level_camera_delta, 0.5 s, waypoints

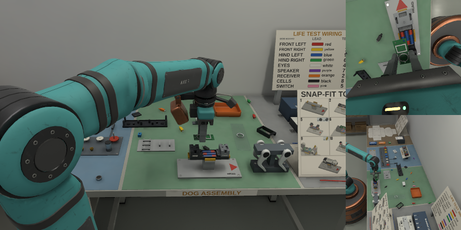R 101 482 730, -1 100 1, 3 1 -100, 31. Camera 616, 0 48 87, 100 0 0

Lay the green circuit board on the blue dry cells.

R520520483499500499496
